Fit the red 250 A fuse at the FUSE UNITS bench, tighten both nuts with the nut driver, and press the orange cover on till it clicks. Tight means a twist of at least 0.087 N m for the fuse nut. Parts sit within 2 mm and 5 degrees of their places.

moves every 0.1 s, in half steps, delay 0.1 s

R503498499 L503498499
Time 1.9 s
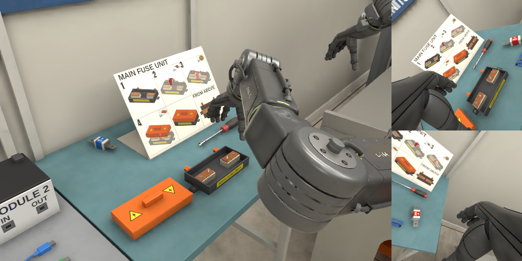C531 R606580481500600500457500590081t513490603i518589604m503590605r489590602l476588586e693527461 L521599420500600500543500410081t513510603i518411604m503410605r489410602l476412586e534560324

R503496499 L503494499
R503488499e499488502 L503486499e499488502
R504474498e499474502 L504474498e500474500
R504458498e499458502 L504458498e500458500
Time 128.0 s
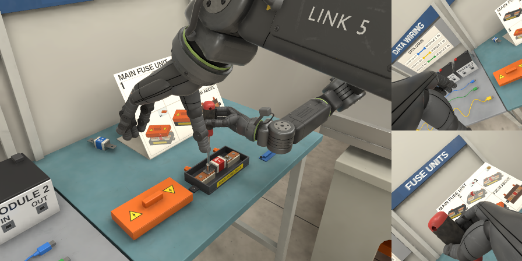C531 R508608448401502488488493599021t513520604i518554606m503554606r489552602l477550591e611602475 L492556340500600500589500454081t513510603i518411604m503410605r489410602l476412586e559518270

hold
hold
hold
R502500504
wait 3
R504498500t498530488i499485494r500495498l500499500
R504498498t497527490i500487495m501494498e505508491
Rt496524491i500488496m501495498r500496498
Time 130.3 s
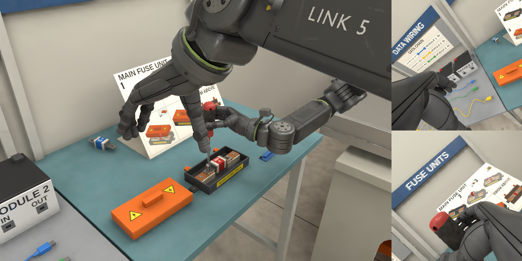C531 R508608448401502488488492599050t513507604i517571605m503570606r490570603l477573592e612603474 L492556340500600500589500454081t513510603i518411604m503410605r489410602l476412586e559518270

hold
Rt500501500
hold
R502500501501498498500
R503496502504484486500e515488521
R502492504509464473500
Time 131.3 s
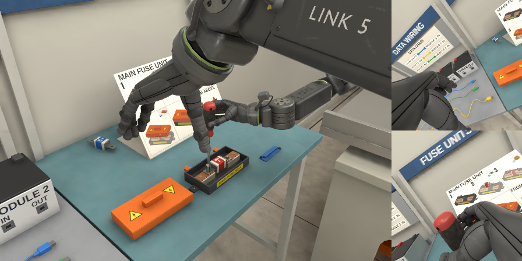C531 R508607447416531456452492587050t513508604i517571605m503571606r490571603l477573592e616590490 L492556341500600500589500454081t513510603i518411604m503410605r489410602l476412586e559518270

R502488492506466478500e480420553
R501490491507470481500e445370560
R501492494507474481500e409314554
R503496507507476481500e402292534
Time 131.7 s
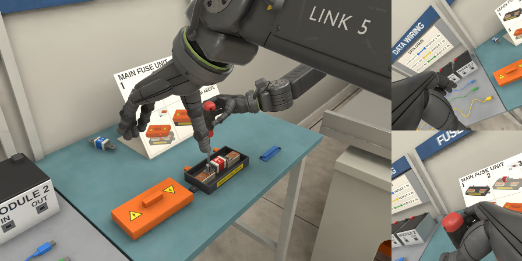C531 R508606444430542443435496576050t513508604i517571605m503571606r490571603l477573592e608570499 L492556340500600500589500454081t513510603i518411604m503410605r489410602l476412586e559518270

R501496517513474478500e408294505
R500490516528456470500e421294480
R499486513542438462500e430304457
R498484511551428458500e440328440 Le499500502
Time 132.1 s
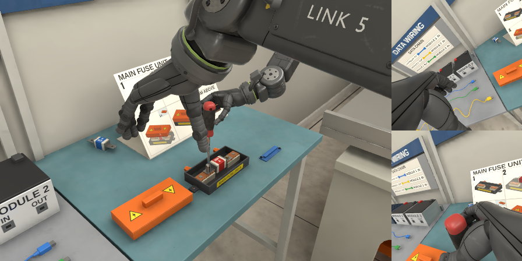C531 R508606445453559435418498557050t513508604i517571605m503571606r490571603l477573592e594536498 L492556341500600500589500454081t513510603i518411604m503410605r489410602l476412586e559518270

R498480508554424460500e443358428
R498480503558422465500
R499484502563422470500e457432439
R499486497565422481500e469466458
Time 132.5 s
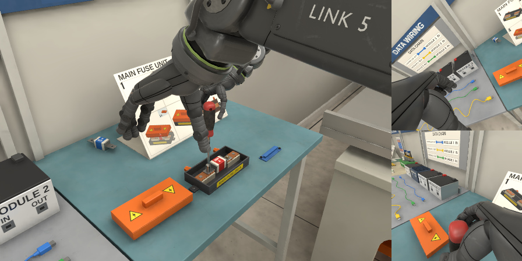C531 R509604446497585447401505514050t513508604i517571605m503571606r490571603l477573592e585517488 L492556340500600500589500454081t513510603i518411604m503410605r489410602l476412586e560517270

R501488498566422491500e478494478
R502488497567422498500e485512491
R503490495564420499500e486532501
R502490497558414498500e482546503
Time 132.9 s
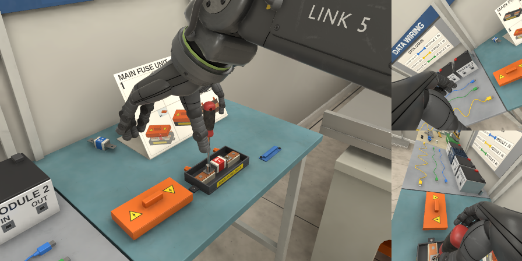C531 R510603446516598488405512470050t513508604i517571605m503571606r490571603l477573592e582517485 L492556340500600500589500454081t513510603i518411604m503410605r489410602l476412586e560517270

R502492497550406491500
R502494497541392483500
R504496493531380479500
R509498494519370484500e460550469
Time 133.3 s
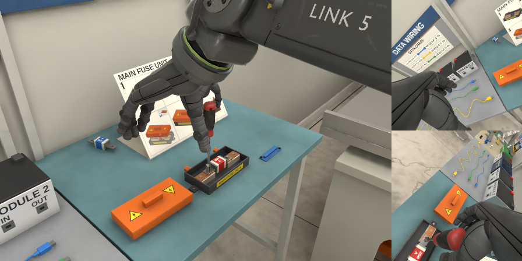C531 R509602447518595527441532426050t513508604i517571605m503571606r490571603l477573592e577526483 L492556340500600500589500454081t513510603i518411604m503410605r489410602l476412586e560517270

R511498497511366490500e468538471
R512498500505366496500e476524474
R512498500501372498500e480518476
R511500502500394500500
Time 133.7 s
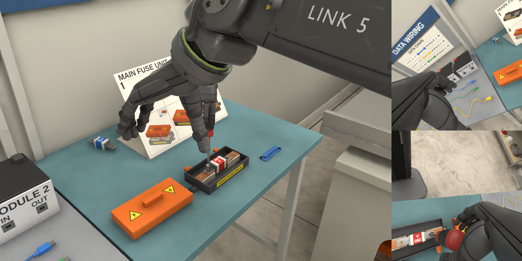C531 R510601447495593538512538408050t513508604i517571605m503571606r490571603l477573592e572531478 L492556340500600500589500454081t513510603i518411604m503410605r489410602l476412586e560518270

R506500501500422500500t500505500i500496500m501496499r500496500l500497500
R503500502500456500500t500510500i500490500m501490499r500491500l500491500
R503498502500480500500t500512500i500488500m500488499r500488500l500489500
Rt500501500i500499500m499500500r500494500l500494500
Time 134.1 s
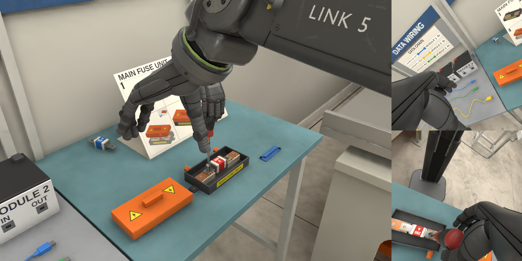C531 R510601447483593533544537418033t513516604i517562605m504562605r490563603l477565592e571533477 L492556340500600500589500454081t513510603i518411604m503410605r489410602l476412586e560517270

Rt500506499i500498500m500499500r500495499l500495500
Rt500501500i500497500m500497500r500497500l500498500
Rt500503500m500495500r500497500l500497500
Rt500503500i500496500m500495500
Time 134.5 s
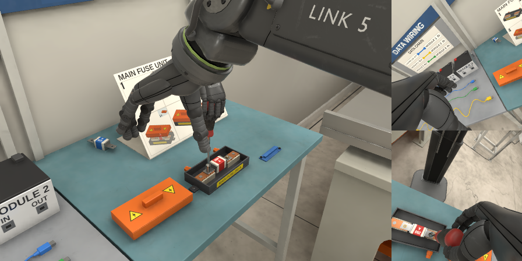C531 R510601447482593533544538418028t513519604i517559605m503559605r490558602l477560592e571533477 L492556340500600500589500454081t513510603i518411604m503410605r489410602l476412586e560517270

Rt500505499m501500500r500497500l500496500
Rt501512497i500495498m500499499
Rt501517496i500491498m500498499
Rt501515496
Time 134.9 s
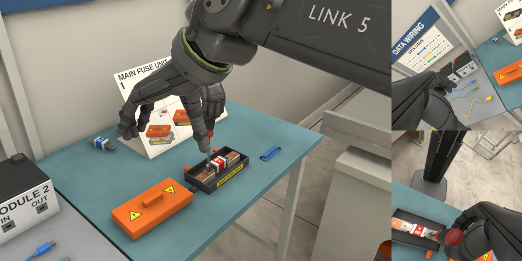C531 R510601447482593533544538418023t513523604i518559605m503558605r490555602l477557592e571533477 L492556340500600500589500454081t513510603i518411604m503410605r489410602l476412586e560517270

Ri500489497m500496499r500499500l500498500
Rt501514496i499487497m500494499r500498500
R502500501500506500500
R502500501502528501500i499488497
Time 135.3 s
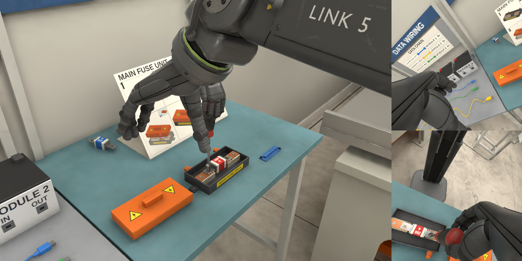C531 R510601447483593533543537418022t512523604i517558605m503558605r490553602l477555592e571533477 L492556340500600500589500454081t513510603i518411604m503410605r489410602l476412586e560517270

R500500500502556501500e504492505
R498500499502592501500
R496500500501618503500t502513496i500490497e513472510
R495500501499632502500t502513497i500490498m501496499
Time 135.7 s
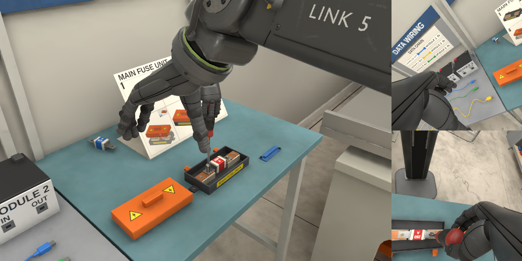C531 R510601446500592538501538408022t512523604i517558605m503558605r490553602l477555592e572531479 L492556340500600500589500454081t513510603i518411604m503410605r489410602l476412586e560517270

R496500502499636502500e512456503
R497500505499638502500
R497500505502638501500t503513497i499491498e509454494
R499500506500640500500t504511497i499493498e507470497
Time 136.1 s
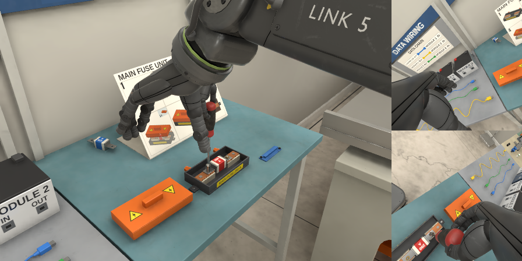C531 R509601446528593526432538437023t511522604i518558605m504558605r490553602l477555592e574523479 L492556340500600500589500454081t513510603i518411604m503410605r489410602l476412586e560517270

R500500507500640500500t504510498m500496499e504486500
R499500509499640502500t503509498m500497499e503492499
R501500510502638501500t502511497e498490492
R504500509502638501500t502513497i499491498m500496499e493496489
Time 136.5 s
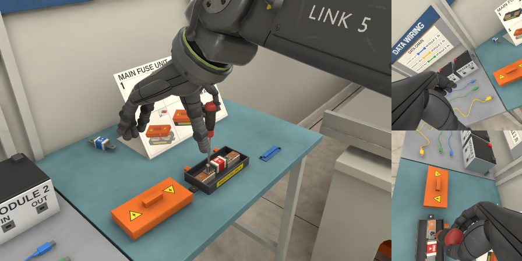C531 R509601447538593497408538508023t513522604i518558605m504558605r490553602l477555592e575520479 L492556340500600500589500454081t513510603i518411604m503410605r489410602l476412586e560517270

R505500508502640501500t503514496
R508500507500640500500t503515496i499490498m500495499e486506484
R509500505500640500500e483510482
R510500506500640500500t503514496e481506477
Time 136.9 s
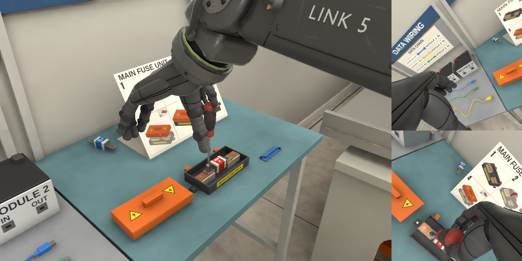C531 R509601447522593470444537574023t513523604i517558605m503558605r490553602l477555592e574520477 L492556340500600500589500454081t513510603i518411604m503410605r489410602l476412586e560518270

R511500505500640500500t503513496e478502470
R511500502501638498500t502511497i500491497e477500465
R513500498499632497500i500492498m500496499e477500465
R511500497498612499500t502510498e481498470
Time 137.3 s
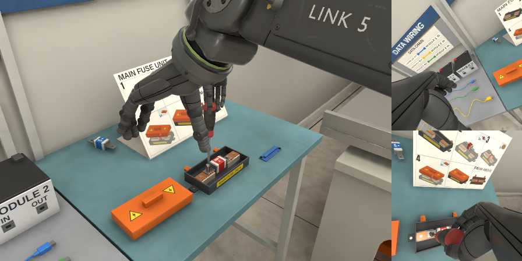C531 R509601448492593464517537591023t513522604i518558605m503557605r490553602l477555592e571519472 L492556340500600500589500454081t513510603i518411604m503410605r489410602l476412586e560517270

R508500498498584499500t502512497i500491498
R505500499498548499500t502513497
hold
Ri499491498
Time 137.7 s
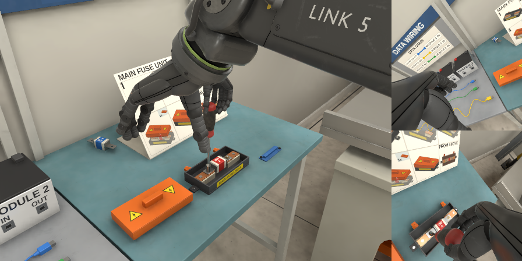C531 R510601448480593469550537579023t513523604i518558605m503558605r490553602l477555592e569519469 L492556340500600500589500454081t513510603i518411604m503410605r489410602l476412586e560517270

Rt502512497
R503500499500500500500
Rt502511497
Rt502510498i499492498
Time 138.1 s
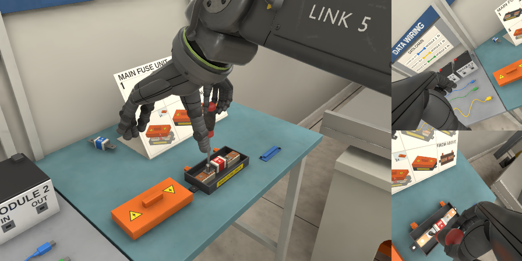C531 R510601447480593469550537578023t513523604i518558605m503557605r490553602l477555592e569519469 L492556340500600500589500454081t513510603i518411604m503410605r489410602l476412586e560517270

R502500504499498502500t501504499i500497499m500498499
R501500505499494502500t500499500i500501500m500501500
R501500505499480502500r500501500l500501500
R501500503497462501500t500499500i500502500m500502500r500502500l500502500
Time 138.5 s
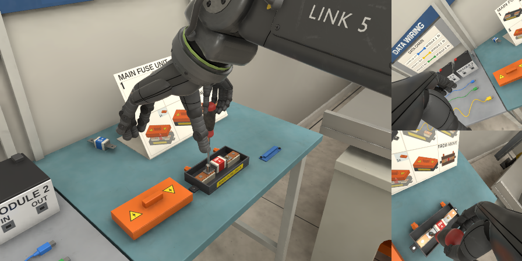C531 R509601448481593468546537581026t513521604i518559605m503558605r490553602l477555592e569519469 L492556340500600500589500454081t513510603i518411604m503410605r489410602l476412586e560517270

R499502502497432501500t500498500i500502500m500503500r500503500l500503500
R497500501500400500500t500496500i500504500m500505500r500505500l500505500e511498516
R496500500500378500500t500491500i500508500m500507500r500512500l500511500
R497498498500366500500t500493500i500506500r500510500l500510500e517516534
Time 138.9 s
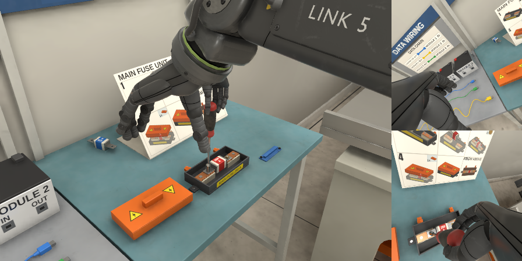C531 R509602448500593462500538593035t513517604i518564605m503563605r490559602l477561592e571519472 L492556340500600500589500454081t513510603i518411604m503410605r489410602l476412586e560517270

R498498496499364502500i500503500r500508500l500507500
R499498497499364502500
R498498496499364502500
R499500495501364503500e516524528
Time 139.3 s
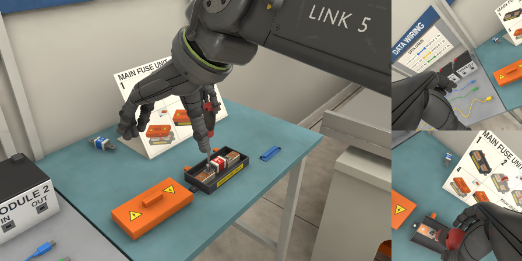C531 R509602447528592474432538562042t513512604i518567605m503566605r490567602l477568592e575523479 L492556340500600500589500454081t513510603i518411604m503410605r489410602l476412586e560517270

R499498495501364503500
R501498494499364502500
R503498495499364502500e506536518
R506500494499364502500
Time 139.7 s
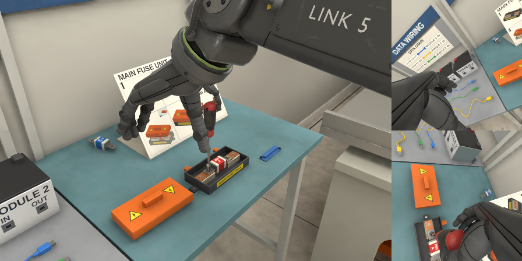C531 R509602447537593503408538492042t513512604i518567605m503566605r490567602l477568592e577528483 L492556340500600500589500454081t513510603i518411604m503410605r489410602l476412586e560517270

R508500495499364502500
R509500496500364500500
R509500496500364500500e487534490
R510498499500364500500e483522482
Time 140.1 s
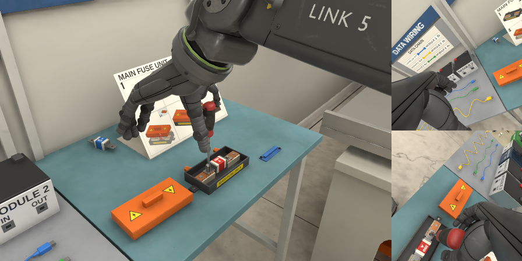C531 R509602447523593530443538427042t513512604i518567605m503566605r490567602l477568592e576535484 L492556340500600500589500454081t513510603i518411604m503410605r489410602l476412586e560517270

R510498499499364502500e482516480
R512500500499362502500e477498472
R511500502500362500500e473476463
R510498503500364500500e473468460
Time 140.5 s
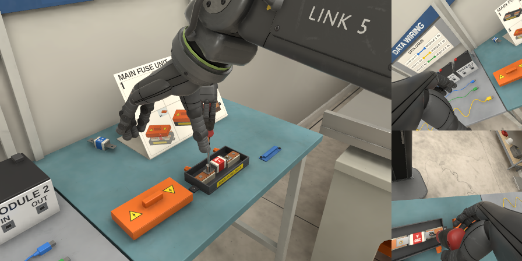C531 R510602447494593537515537408042t513512604i518567605m503566605r490567602l477568592e573535480 L492556340500600500589500454081t513510603i518411604m503410605r489410602l476412586e560518270

R509496505502364501500e476468462
R509498505500364500500e477468460
R506498506500382500500e483472466
R504498505500410500500t500502500i500499500m500499500r500499500l500501500e488484477
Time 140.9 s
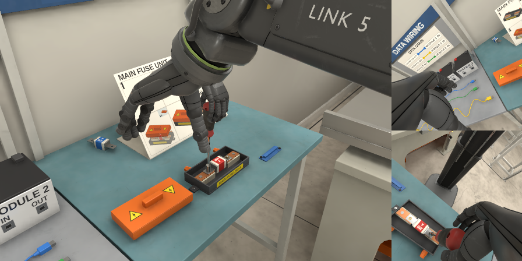C531 R510602447469593521576537447042t513512604i518567605m503566605r490567602l477568592e569529474 L492556340500600500589500454081t513510603i518411604m503410605r489410602l476412586e560517270

R504500505500442500500t500506500i500493500m500494500r500495500l500495500
R504498505502466501500i500490500m500495500l500490500
R503498502502484501500i500495500m500495500r500495500
Rt500504500i500495500m500495500r500494500l500498499
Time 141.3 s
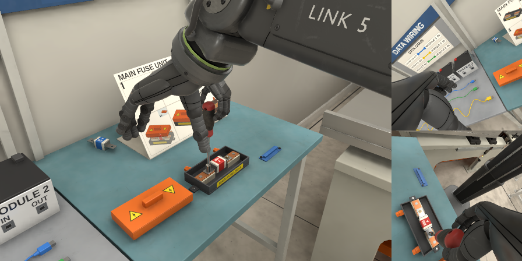C531 R510602447464593512587538470032t513517604i518560606m503561605r490562603l477560592e569529473 L492556340500600500589500454081t513510603i518411604m503410605r489410602l476412586e560517270

R503498499500514500500t500499500i500499500m501500500r500494500l500497499
R503498499500538500500t500504499i500496499m501500500r500494500l500497500
R502500497500574500500t500507499i500495499e503496502
R500500496500604500500
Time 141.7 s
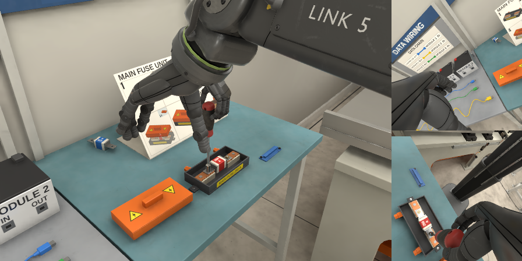C531 R510602447467593519580538453030t512518604i518559605m504560605r490555603l477557592e569529473 L492556340500600500589500454081t513510603i518411604m503410605r489410602l476412586e560517270

R498498496500624500500t501509499i499494499m500498500r500498500l500498500e508488507
R498498496497632501500t502510498i499492498m500497499
R497498498497636501500t503511498i499491498
R496498500499636502500t503512497i500490498m500496499
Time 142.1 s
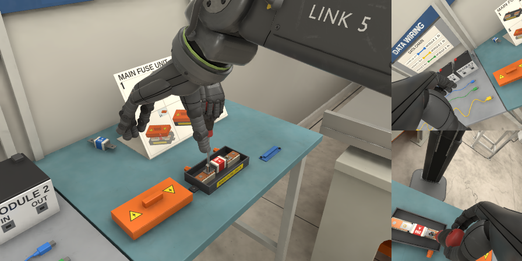C531 R510602447490593536524538411027t512519604i518559605m504560605r490554603l477555592e571527475 L492556340500600500589500454081t513510603i518411604m503410605r489410602l476412586e560517270

R496498500500636500500t502514497i500489498e517486518
R496498502500636500500t502515496i499488497m500496499
R496498502499636502500e516480512
R497498505499636502500e514482511
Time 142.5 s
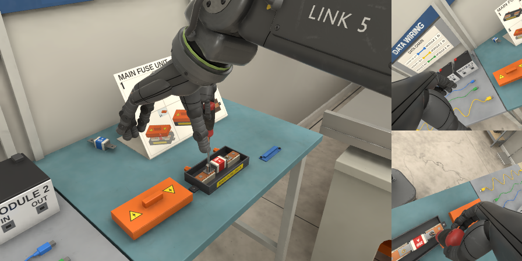C531 R509602447520593532451538422027t513520604i518559605m504559605r490554603l477555592e573523477 L492556340500600500589500454081t513510603i518411604m503410605r489410602l476412586e560517270

R499498506499636502500e512490512
R500500507500638500500e508492507
R500500507500638500500e505494503
R500498507500638500500e499496497
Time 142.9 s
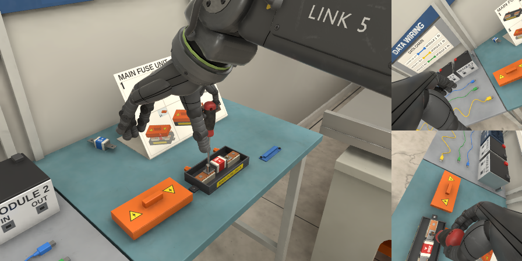C531 R509602447537593507409538483027t513520604i517559605m504559605r490554603l477555592e575521479 L492556340500600500589500454081t513510603i518411604m503410605r489410602l476412586e560517270

R502498508500636500500
R505498508500636500500e490502489
R506498509500636500500
R508500507500638500500e484508483
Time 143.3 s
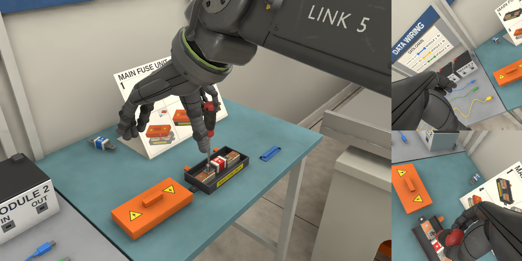C531 R509602447530593477425538555027t513520604i517559605m504559605r490554603l477555592e575520478 L492556340500600500589500454081t513510603i518411604m503410605r489410602l476412586e560518270

R509500505500638500500e481512481
R510498503501638498500e482512480
R511500502499636497500e479500469
R512500500498636499500e477498465
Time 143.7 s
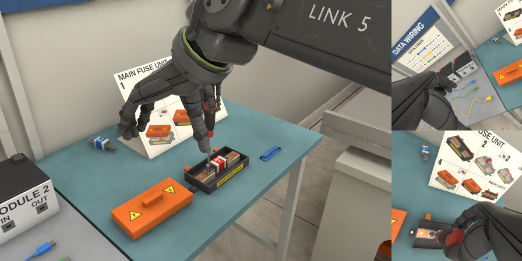C531 R509602448503593463490538592027t513520604i517559605m504559605r490554603l477555592e572521475 L492556340500600500589500454081t513510603i518411604m503410605r489410602l476412586e560517270

R510498499498620499500e481498470
R510498499500598500500
R507498500499564497500
hold
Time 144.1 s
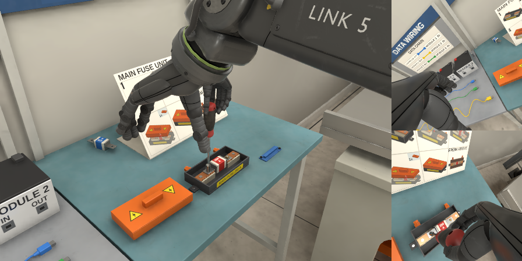C531 R509602448481593468546537581027t513520604i517559605m504559605r490554603l477555592e570521471 L492556340500600500589500454081t513510603i518411604m503410605r489410602l476412586e560518270

hold
R503498499499502502500
hold
hold
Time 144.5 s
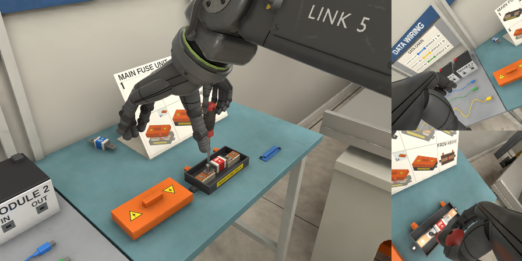C531 R509602448480593469550537578027t513520604i517559605m504559605r490554603l477555592e569521470 L492556340500600500589500454081t513510603i518411604m503410605r489410602l476412586e560517270

hold
R503500502500496500500t501510498i500493498m500497499
R502498504500492500500t500502500i500498500m500499500
R502498501498474499500t500499500i500501500m500501500r500501500l500501500
R500498500497452501500t500499500i500501500m500502500r500502500l500502500
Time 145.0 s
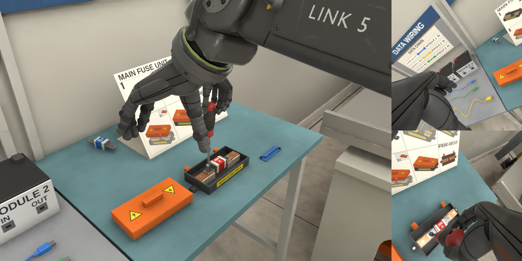C531 R509602448481593468547537580028t513519604i518560606m503560605r490554603l477555592e569521471 L492556340500600500589500454081t513510603i518411604m503410605r489410602l476412586e560517270

R498498499497416501500t500498500i500502500m500502500r500503500l500503500e509496512
R497498501499386502500t500498500i500502500m500503500r500503500l500503500
R498498499500366500500t500494500i500506500m500506500r500508500l500508500
R497498498501360503500r500510500l500510500e519506530
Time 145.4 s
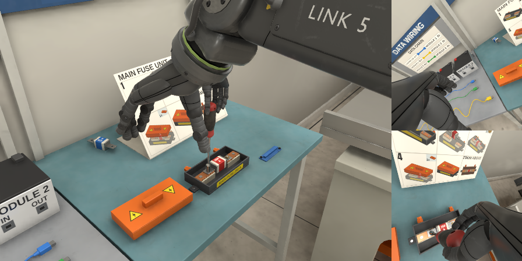C531 R509602448500592462500538592033t513517604i518562606m503563605r490557603l477559592e572521474 L492556340500600500589500454081t513510603i518411604m503410605r489410602l476412586e560517270

R498498496499358502500m500503500r500509500l500509500
R498498496499356502500i500501500e519514530
R499498495499356502500
R501498494501356503500
